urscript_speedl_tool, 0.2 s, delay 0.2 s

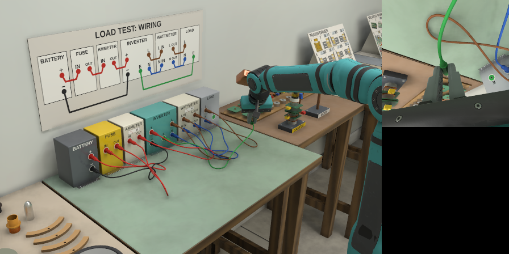R 239 642 1474, -4 88 47, -100 0 -8, 11. Camera 742, 0 42 91, 100 0 0

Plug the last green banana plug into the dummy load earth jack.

speedl(in_tool([-0.175, 0.046, 0.181, -0.54, -0.08, -0.88]), a=5)
rq_move(255)
